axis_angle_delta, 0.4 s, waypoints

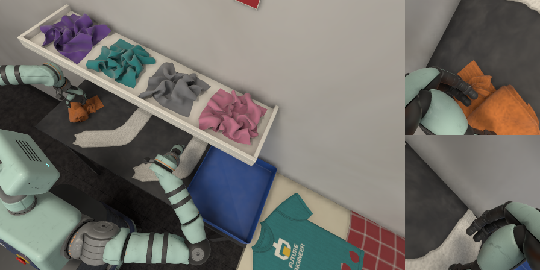R 524 -280 901, 8 0 -100, 100 0 8, 43, tips 13 12 104, 18 67 105, 3 68 105. L 523 256 879, -39 12 -91, -86 29 41, 47, tips 13 -10 105, 17 -69 105, 3 -69 105. Base. Camera 230 -444 1776, 45 12 -89, 46 -88 12

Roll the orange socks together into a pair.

right position: 0.0 0.0 0.0; gripper: 4.3; thumb: 0.0 0.0 0.0; index: 0.0 0.0 0.0
left position: -1.2 0.8 0.9; rotation: -0.34 -0.92 -0.18 15.9; gripper: 5.7; thumb: 0.0 0.7 0.0; index: 0.0 -0.7 0.0; middle: 0.0 -0.7 0.0
base: 0.0 0.0 0.0
